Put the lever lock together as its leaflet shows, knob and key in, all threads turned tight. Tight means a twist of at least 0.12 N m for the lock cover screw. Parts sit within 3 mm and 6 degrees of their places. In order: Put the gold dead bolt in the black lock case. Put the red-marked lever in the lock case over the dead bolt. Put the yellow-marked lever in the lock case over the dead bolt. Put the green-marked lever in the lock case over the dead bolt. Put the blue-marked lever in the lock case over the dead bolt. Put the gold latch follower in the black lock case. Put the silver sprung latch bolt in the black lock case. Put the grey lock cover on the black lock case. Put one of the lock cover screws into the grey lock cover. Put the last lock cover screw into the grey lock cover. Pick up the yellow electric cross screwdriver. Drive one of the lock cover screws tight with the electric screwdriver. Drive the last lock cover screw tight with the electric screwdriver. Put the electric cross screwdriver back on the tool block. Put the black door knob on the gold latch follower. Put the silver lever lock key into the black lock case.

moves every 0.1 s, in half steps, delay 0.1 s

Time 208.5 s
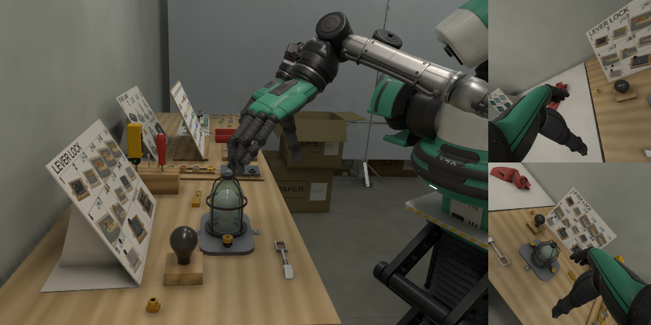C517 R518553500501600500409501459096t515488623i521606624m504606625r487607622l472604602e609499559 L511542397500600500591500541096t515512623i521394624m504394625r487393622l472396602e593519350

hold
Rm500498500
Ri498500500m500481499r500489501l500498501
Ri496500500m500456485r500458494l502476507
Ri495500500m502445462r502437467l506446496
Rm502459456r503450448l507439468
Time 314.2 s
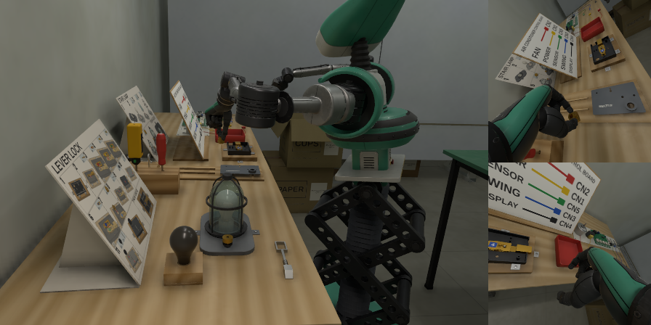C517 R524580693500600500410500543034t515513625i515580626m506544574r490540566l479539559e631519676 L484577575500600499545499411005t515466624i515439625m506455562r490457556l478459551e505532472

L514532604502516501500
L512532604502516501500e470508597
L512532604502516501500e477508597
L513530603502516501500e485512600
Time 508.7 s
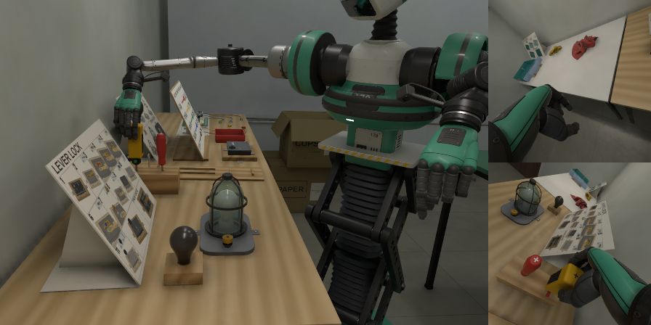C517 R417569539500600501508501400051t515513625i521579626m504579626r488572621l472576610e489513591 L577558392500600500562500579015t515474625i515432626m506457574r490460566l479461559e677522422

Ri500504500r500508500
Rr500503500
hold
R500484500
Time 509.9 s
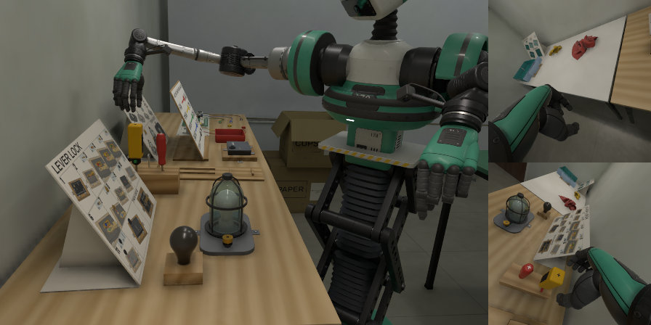C517 R416547546500600500494500400061t515509625i521585626m504584626r488585622l472587609e491515595 L577558391500600500562500579015t515474625i515432626m506457574r490460566l479461559e677522422

R490520562500538500500
R488534555500538500500
R483548547502538501500
R481560543502538501500
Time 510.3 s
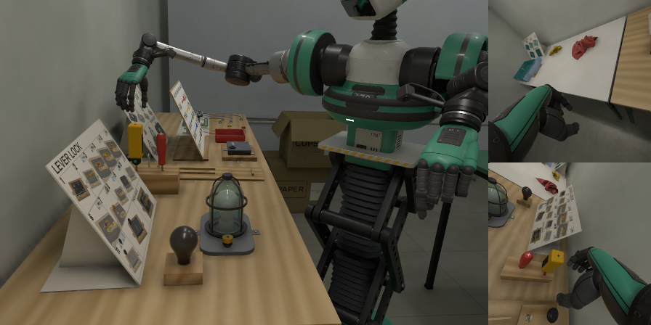C517 R413553560500600500463500407061t515509625i521585626m504584626r488585622l472587609e498525601 L577558392500600500562500579015t515474625i515432626m506457574r490460566l479461559e677522422

R480566542500538500500
R478570541500538500500
R478572541502538501500
R479572539502536501500
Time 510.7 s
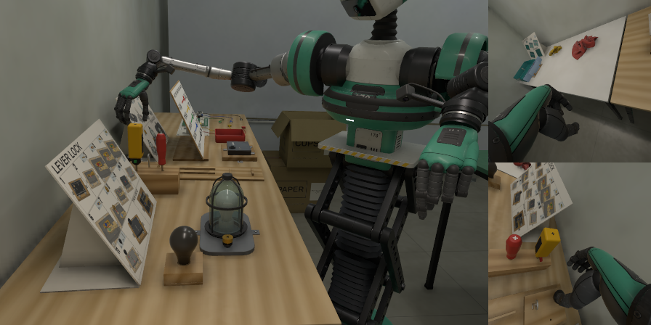C517 R408567569501600500439500421061t515509625i521585626m504584626r488585622l472587609e502530603 L577558392500600500562500579015t515474625i515432626m506457574r490460566l479461559e677522422

R479568539500534503500
R482558536500532503500
R486546527500526500500
R491530516500516500500
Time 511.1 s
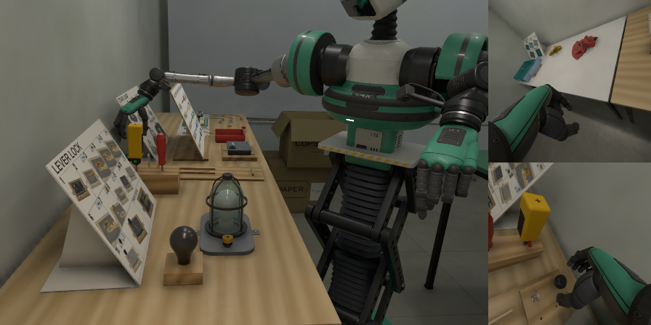C517 R404579576500600500423500437061t515509625i521585626m504584626r488585622l472587609e504533604 L577558392500600500562500579015t515474625i515432626m506457574r490460566l479461559e677522422

R495512507
hold
hold
hold
Ri500501500
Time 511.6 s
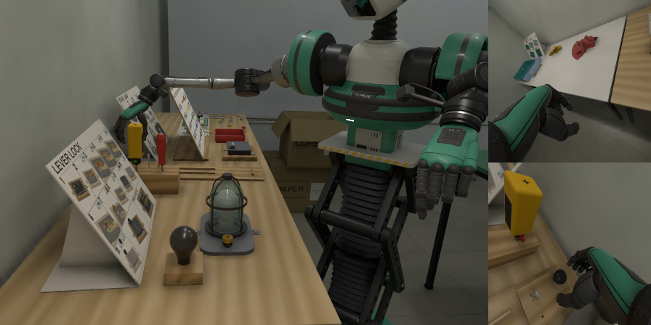C517 R403583578500600500418500442061t515509625i521585626m504584626r488585622l472587609e504533603 L577558392500600500562500579015t515474625i515432626m506457574r490460566l479461559e677522422

Rt500495500i500506500m500504500r500494499l500499500
Rt500488500i501514500m501511500r500473488l502482500
Rt500482499i502515499m502518500r501460469l506461486
Rt500484498i502514498m502517499r502465455l506455462
Rm502511499r501483459l503474454
